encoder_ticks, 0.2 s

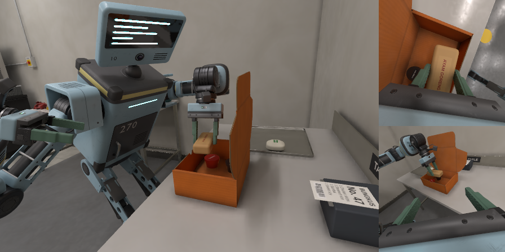R joints 22 47 66 133 -60 89 -21, 330 -380 242, 61 72 -34, 77 -63 4, 110. L joints 126 9 -79 87 -89 84 4, 521 -74 134, 8 -29 -95, -96 -28 0, 55. Torso joints 313. Base. Camera 828 -599 376, -54 78 -30, 83 55 -8
2303,2588,2804,3562,1369,3057,1806,110,3485,2152,1146,3033,1040,2999,2098,55,313,0,0,2048

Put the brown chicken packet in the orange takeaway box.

2303,2588,2804,3564,1369,3057,1807,110,3484,2084,1148,2945,1048,2999,2016,51,313,0,0,2048
